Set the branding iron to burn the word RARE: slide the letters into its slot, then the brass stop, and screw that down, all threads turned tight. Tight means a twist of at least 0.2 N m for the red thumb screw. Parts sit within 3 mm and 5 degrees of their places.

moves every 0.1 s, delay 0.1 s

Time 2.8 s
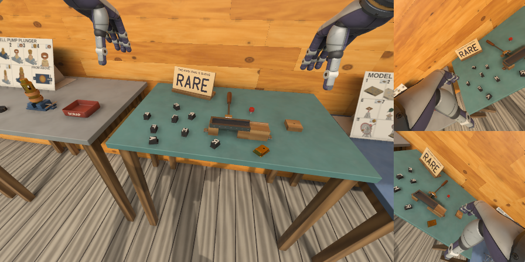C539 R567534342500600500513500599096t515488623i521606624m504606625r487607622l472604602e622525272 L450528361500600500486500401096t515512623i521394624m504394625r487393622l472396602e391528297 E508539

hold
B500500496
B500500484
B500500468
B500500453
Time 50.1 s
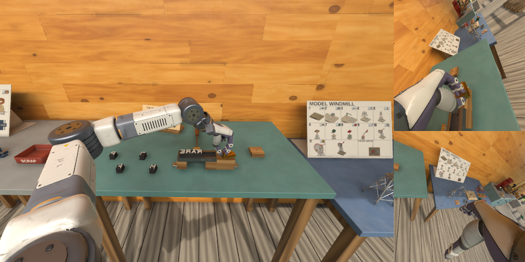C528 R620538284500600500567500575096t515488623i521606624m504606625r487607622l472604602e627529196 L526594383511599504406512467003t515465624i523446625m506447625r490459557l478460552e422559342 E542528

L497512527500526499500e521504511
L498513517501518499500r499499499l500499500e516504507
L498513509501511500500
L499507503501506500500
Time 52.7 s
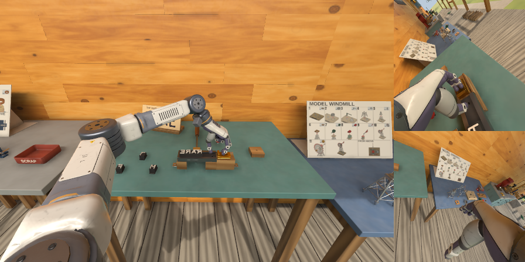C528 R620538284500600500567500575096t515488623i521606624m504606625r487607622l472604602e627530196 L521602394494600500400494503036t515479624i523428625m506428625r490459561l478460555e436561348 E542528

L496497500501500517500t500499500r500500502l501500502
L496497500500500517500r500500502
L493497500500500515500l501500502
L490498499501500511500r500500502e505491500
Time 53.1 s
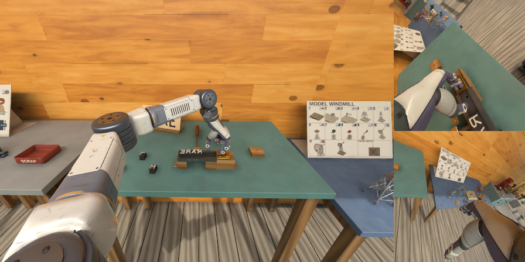C528 R620538284500600500567500575096t515488623i521606624m504606625r487607622l472604602e627530196 L519601394470595500405470503036t515479624i523427625m506427625r490459564l478460557e444557350 E542528

L484499500r500501501
L481500500500500502500r500501501l500501501
L480500501
L481500501
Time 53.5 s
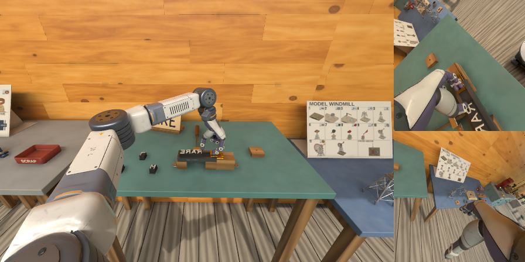C528 R620538284500600500567500575096t515488623i521606624m504606625r487607622l472604602e627530196 L512600394463593501407463503036t515478624i523427625m506427625r490460566l478461559e444555350 E542528

L483500501
L486500500
L490500500
L494500500
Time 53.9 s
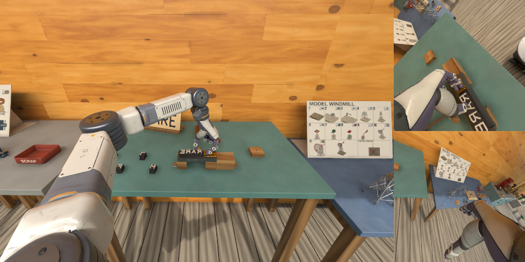C528 R620538284500600500567500575096t515488623i521606624m504606625r487607622l472604602e627530196 L505600394463593501407463503036t515478624i523427625m506427625r490460566l478461559e438555348 E542528

L498500500
hold
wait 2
L502499500t500506500i500495500m500494500
L504497501500499500500i501494500m500493500
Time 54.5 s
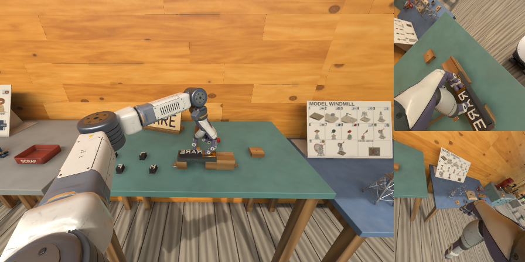C528 R620538284500600500567500575096t515488623i521606624m504606625r487607622l472604602e627530196 L504600394463593501407463503036t515478624i523427625m506427625r490460566l478461559e437555348 E542528

L505491504500496499500i500495500m500495500
L506486509500490497500i500499500m500499500
L509484518501479495500m500501500
L513487527501470493500
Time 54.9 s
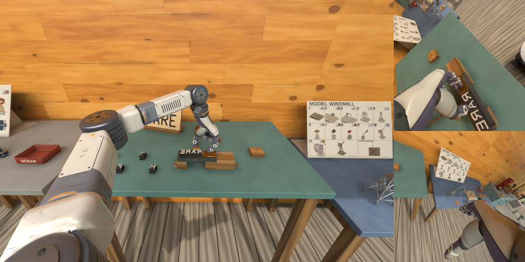C528 R620538284500600500567500575096t515488623i521606624m504606625r487607622l472604602e627530196 L506597396465593498407464496048t515484624i524422625m506421625r490460566l478461559e439554349 E542528

L516492535502465492500e515494504
L518496539504463492500e515495503
L520500541505462493500e519497503
L520504540506463494500e522498503
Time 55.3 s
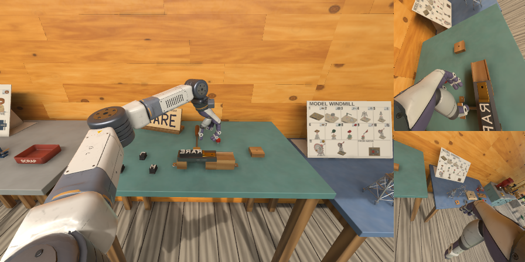C528 R620538284500600500567500575096t515488623i521606624m504606625r487607622l472604602e627530196 L513593409478597487416475453047t515484624i524422625m506422625r490460566l478461559e444552350 E542528

L520508540507464494500e526499504
L521510539508463495500
L520514537509463496500
L518517533509465497500
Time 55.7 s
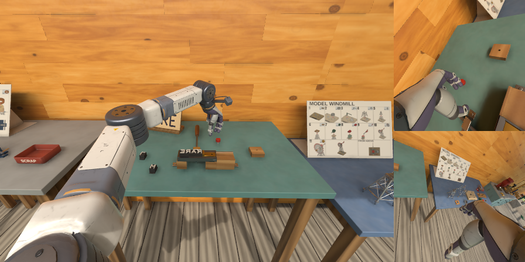C528 R620538284500600500567500575096t515488623i521606624m504606625r487607622l472604602e627529196 L522595426494599488450486414047t515484624i524422625m506422625r490460566l478461559e456552352 E542528

L514518526508469498500
L510518518507474500500
L505516510505482500500
L503513505503490500500
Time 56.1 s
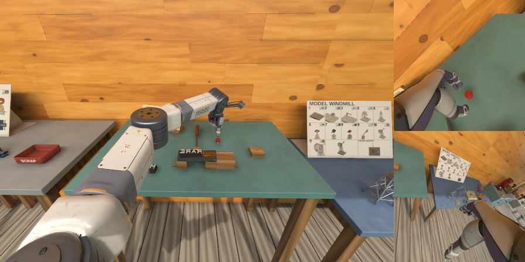C528 R620538284500600500567500575096t515488623i521606624m504606625r487607622l472604602e626529196 L528602437500600497493497400047t515484624i524422625m506422625r490460566l478461559e470554352 E542528

L501508502501496500500
hold
hold
hold
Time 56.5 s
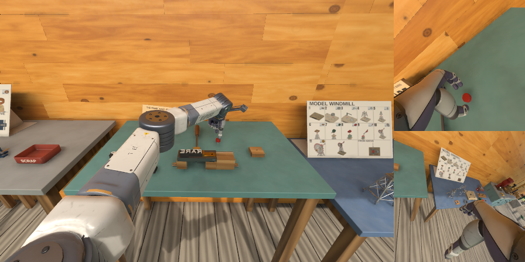C528 R620538284500600500567500575096t515488623i521606624m504606625r487607622l472604602e627529196 L529605439500600500502500400047t515484624i524422625m506422625r490460566l478461559e473556352 E542528

L499506500501499501500t500495500i500505500m500505500
L498512500
L498517500t500495500i500505500m500505500
L499517501t500496500i500505500m500505500e501503500
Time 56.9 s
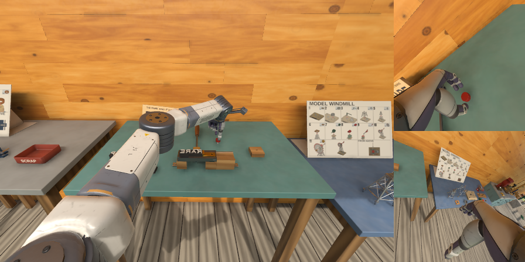C528 R620538284500600500567500575096t515488623i521606624m504606625r487607622l472604602e627529196 L528609439500600501503501400039t515481624i524427625m506426625r490460566l478461559e473557352 E542528

L500513501t500496500i500504500m500505500e502502500
L501507500t500496500i500504500m500505500
L500504499t500496500i500504500m500505500
Lt500496500i500504500m500505500
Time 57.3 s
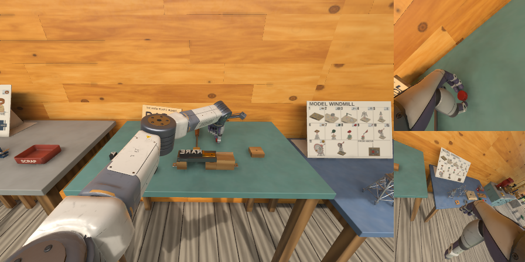C528 R620538284500600500567500575096t515488623i521606624m504606625r487607622l472604602e627530196 L528614439500600501503501400029t515476624i524432625m506432625r490460566l478461559e473559352 E542528

Lt500495500i500504500m500505500
Lt500495500i500504500m500505500
Lt500495500i500504500m500505500
Lt500498500i500501500m500501500
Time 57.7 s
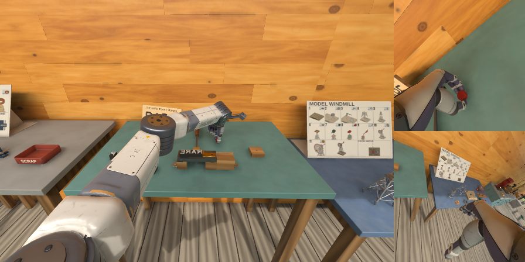C528 R620538284500600500567500575096t515488623i521606624m504606625r487607622l472604602e627530196 L528614439500600501503501400021t515472625i524436625m506437626r490460566l478461559e473559352 E542528

Lt501492498i499503499m500503498r500500499l501500499
Lt501485495i499505498m500505497r500500497l501500497
Lt502482494i499508497m500508496
Lr500500497
